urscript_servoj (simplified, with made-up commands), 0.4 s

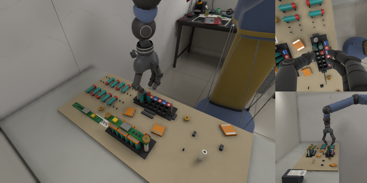R joints 108 60 -120 98 -76 9 -30, 718 -510 120, -6 2 -100, -91 40 7, 36, tips 0 -30 177, 15 28 178, -15 28 178. Torso joints 712. Base. Camera 1147 -312 529, -64 -37 -67, -46 88 -5
servoj([1.8821, 1.0469, -2.1002, 1.7184, -1.3336, 0.1624, -0.5150])
rq_move(195)
set_thumb([0.000, -0.030, 0.177])
set_index([0.015, 0.028, 0.178])
set_middle([-0.015, 0.028, 0.178])
set_torso([0.712])
set_base([0.000, 0.000, 0.0000])

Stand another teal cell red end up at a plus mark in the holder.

servoj([1.8969, 1.1466, -2.1529, 1.6870, -1.2996, 0.1244, -0.6876])
rq_move(129)
set_thumb([0.000, -0.050, 0.177])
set_index([0.015, 0.048, 0.178])
set_middle([-0.015, 0.048, 0.178])
set_torso([0.711])
set_base([0.000, 0.000, 0.0004])
